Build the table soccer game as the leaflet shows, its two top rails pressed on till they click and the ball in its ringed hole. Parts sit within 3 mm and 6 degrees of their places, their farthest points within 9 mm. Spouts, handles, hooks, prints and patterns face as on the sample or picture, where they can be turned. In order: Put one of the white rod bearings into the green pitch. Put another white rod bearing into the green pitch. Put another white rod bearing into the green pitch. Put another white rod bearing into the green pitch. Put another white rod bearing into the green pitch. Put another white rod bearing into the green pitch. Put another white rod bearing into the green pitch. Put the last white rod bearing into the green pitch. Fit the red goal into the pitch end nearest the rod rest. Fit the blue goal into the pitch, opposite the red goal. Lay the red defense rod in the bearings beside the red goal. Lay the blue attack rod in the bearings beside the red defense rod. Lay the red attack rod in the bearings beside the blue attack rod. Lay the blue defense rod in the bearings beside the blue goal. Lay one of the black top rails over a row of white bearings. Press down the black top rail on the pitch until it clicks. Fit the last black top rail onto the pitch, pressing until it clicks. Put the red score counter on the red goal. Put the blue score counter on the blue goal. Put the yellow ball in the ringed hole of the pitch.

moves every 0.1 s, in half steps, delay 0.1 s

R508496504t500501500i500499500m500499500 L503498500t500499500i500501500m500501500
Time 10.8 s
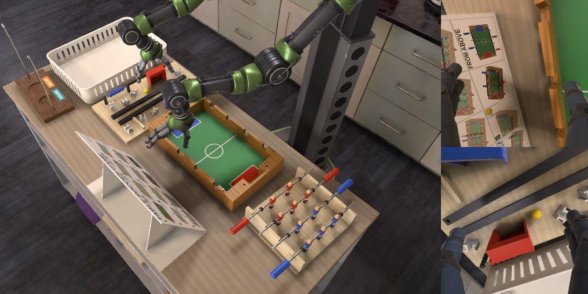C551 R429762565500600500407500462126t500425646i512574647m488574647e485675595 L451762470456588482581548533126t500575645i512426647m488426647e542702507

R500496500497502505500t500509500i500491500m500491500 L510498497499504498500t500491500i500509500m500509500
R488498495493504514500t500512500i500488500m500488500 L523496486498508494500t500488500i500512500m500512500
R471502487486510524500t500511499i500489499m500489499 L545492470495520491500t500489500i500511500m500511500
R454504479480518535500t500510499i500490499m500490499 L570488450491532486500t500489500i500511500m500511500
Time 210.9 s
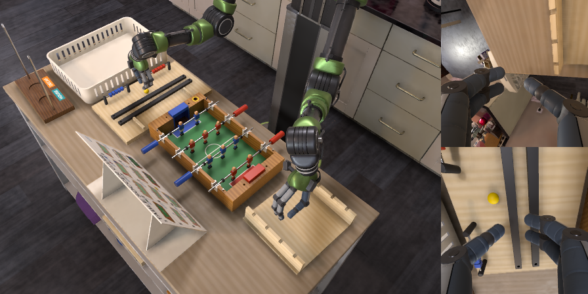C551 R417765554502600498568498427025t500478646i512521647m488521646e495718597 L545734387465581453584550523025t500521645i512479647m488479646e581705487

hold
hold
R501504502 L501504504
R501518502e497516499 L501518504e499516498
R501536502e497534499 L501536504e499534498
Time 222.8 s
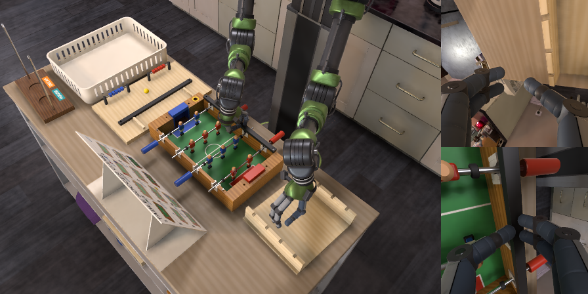C551 R517770502538585538561447558004t500493641i512513647m488513647e519727576 L545747387465581453584550523025t500521645i512479647m488479646e580718487

hold
R501500504t500518490i500478488
Rt500509496i500487493m500487493
Rt500494503i500501498m500500498
Rt500485505i500508500m500508500
Rt500483505i500509500m500509500
Rm500509501
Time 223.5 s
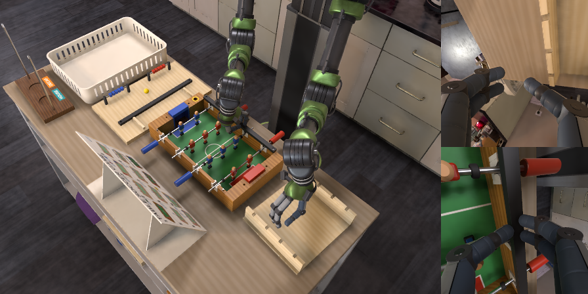C551 R517770502538585538562447558016t500484644i512517646m488517646e519727577 L545747387465581453584550523025t500521645i512479647m488479646e580718487

Rt500496501m500504500
Ri500501500m500501500
R499498503498500501500
R497494505496500506500
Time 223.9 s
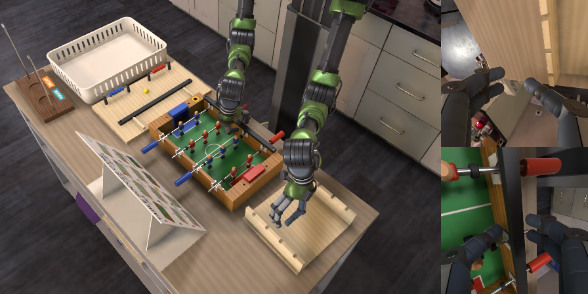C551 R518770502537585537562447558029t500476646i512522647m488523647e519728577 L545747387465581453584550523025t500521645i512479647m488479646e580718487

R497490509489500512500
R497488518478500522500
R497488524469500529500
R498492528463500535500
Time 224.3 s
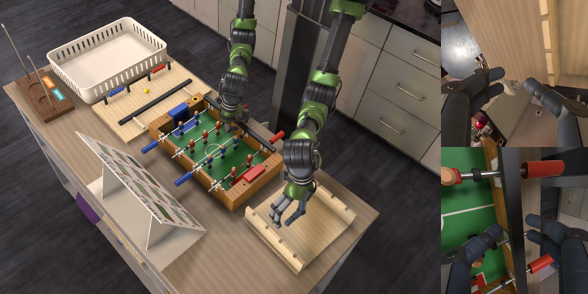C551 R517769504529591529566459563029t500476646i512522647m488523647e521731583 L545747387465581453584550523025t500521645i512479647m488479646e580718487

R497498528462500538500
R497506524467500534500
R497512518474500525500
R497514511484498516500
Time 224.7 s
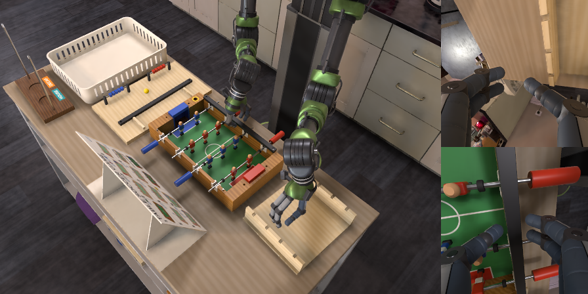C551 R516770507510599509572487568029t500476646i512522647m488523647e525736596 L545747387465581453584550523025t500521645i512479647m488479646e580718487

R499512509490500509500
R500508506
hold
hold
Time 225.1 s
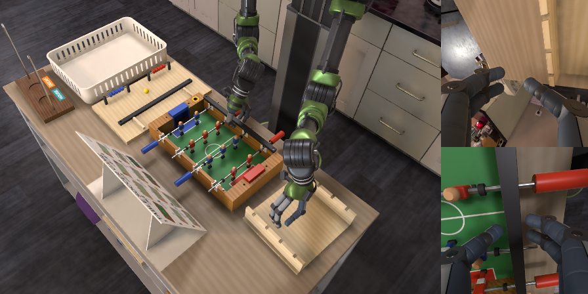C551 R516771508507600506572491569029t500476646i512522647m488523647e525737600 L545747387465581453584550523025t500521645i512479647m488479646e580718487

hold
Rt500506500i500495500m500495500
hold
Rt500506500i500495500m500495500
Rt500506500i500495500m500495500
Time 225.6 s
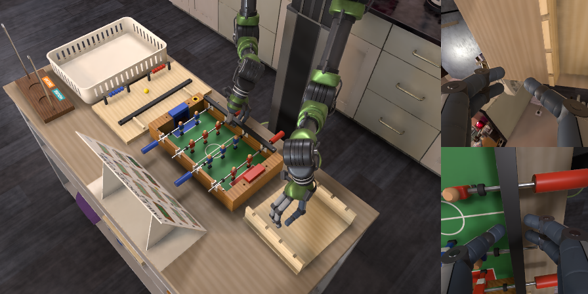C551 R516771508507600506572491569020t500481646i512518647m488519647e525737600 L545747387465581453584550523025t500521645i512479647m488479646e580718487

Rt500506500i500495500m500495500
Rt500501499i500495500m500495500
Rt500510496i500494498m500494498
Rt500521489i500485493m500486493
Rt500531482i500478489m500478489
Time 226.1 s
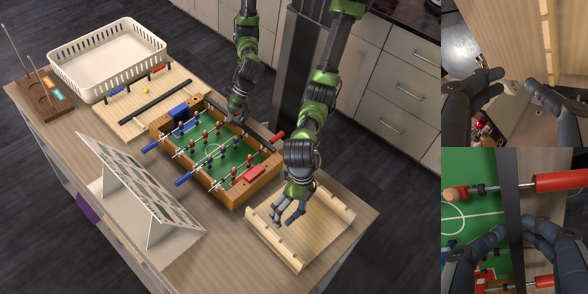C551 R516771508507600506572491569013t500484646i512515647m488515647e525737600 L545747387465581453584550523025t500521645i512479647m488479646e580718487

Rt500531482i500477489m500477489
Ri500477489
Rt500529484
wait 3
R501502502
R501506502
R499510504
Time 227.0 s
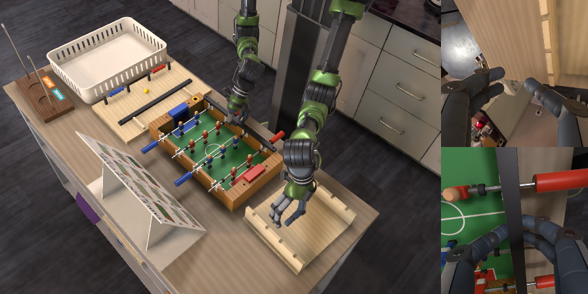C551 R516772508507600506572491569012t500486645i512515646m488515646e525737600 L545747387465581453584550523025t500521645i512479647m488479646e580718487

R499514504
R499518504
R499522504
R499526504
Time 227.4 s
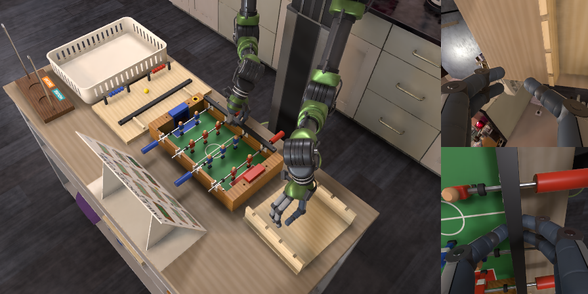C551 R516772508506600506572491569012t500486644i512515646m488515646e525737600 L545747387465581453584550523025t500521645i512479647m488479646e580718487

R499530504
R501532504
R501500502500500500500
hold
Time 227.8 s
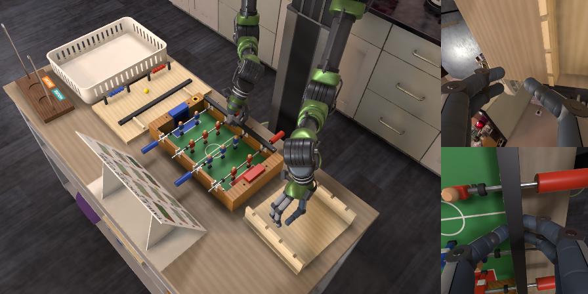C551 R515773507507600506572491569012t500487644i512515646m488516646e525737600 L545747388465581453584550523025t500521645i512479647m488479646e580718487

hold
R501500504
hold
hold
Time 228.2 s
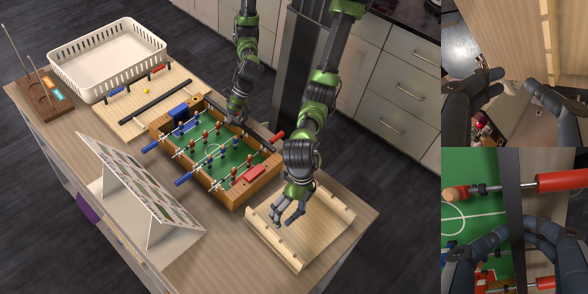C551 R515772507507600506572491569012t500487644i512516646m488516646e525737600 L545747387465581453584550523025t500521645i512479647m488479646e580718487

R501498504500500500500
hold
R501496504
R501494504
